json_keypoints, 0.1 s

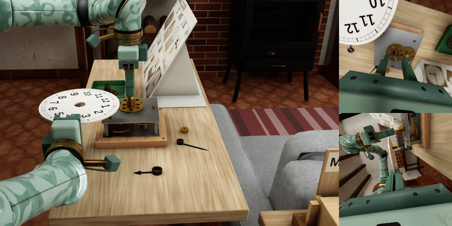R 389 -37 914, -1 100 1, -1 1 -100, 3. L 500 152 906, 1 1 -100, 0 100 1, 36. Base. Camera 534 -768 1304, 7 89 -46, 100 -7 1
{"right": {"points": [390.6, -156.7, 913.3, 389.0, -36.8, 925.6, 388.8, -36.6, 902.9]}, "left": {"points": [499.6, 151.1, 1026.3, 500.2, 179.8, 906.5, 500.3, 123.7, 906.2]}, "base": [0.0, 0.0, 0.000]}

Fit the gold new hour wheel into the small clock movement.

{"right": {"points": [390.5, -156.8, 913.1, 388.8, -36.9, 924.8, 388.7, -36.7, 904.8]}, "left": {"points": [502.4, 143.3, 1060.8, 502.7, 172.0, 940.9, 502.8, 115.8, 940.6]}, "base": [0.1, -0.1, 0.000]}
